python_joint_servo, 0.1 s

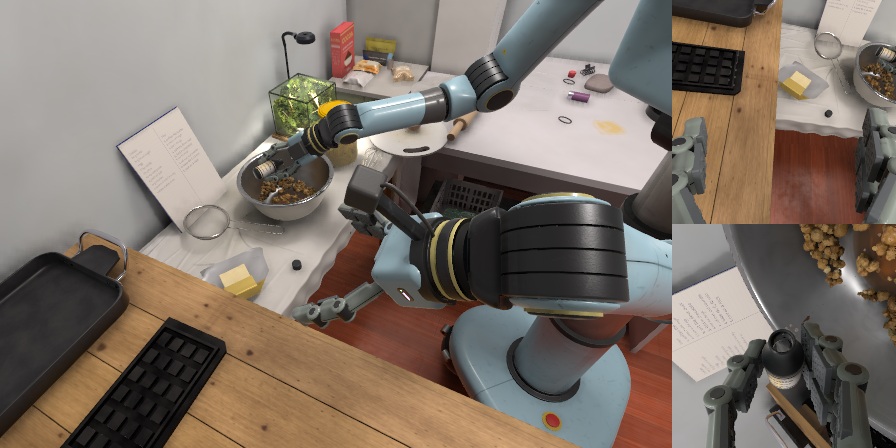R joints 16 20 72 -10 -35 -30, 622 -481 126, 76 -36 -54, -27 59 -76, 28. L joints 30 -12 96 28 -84 150, 613 20 349, 53 -64 -56, -69 -71 16, 104. Torso joints 499. Camera 667 271 670, -18 -68 -71, -95 31 -5
right.servo_j([0.274, 0.341, 1.249, -0.172, -0.610, -0.528])
right.gripper.move(0.028)
left.servo_j([0.521, -0.217, 1.672, 0.489, -1.462, 2.619])
left.gripper.move(0.104)
torso.move(0.499)

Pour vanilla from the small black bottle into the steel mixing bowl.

right.servo_j([0.273, 0.341, 1.250, -0.173, -0.610, -0.527])
right.gripper.move(0.000)
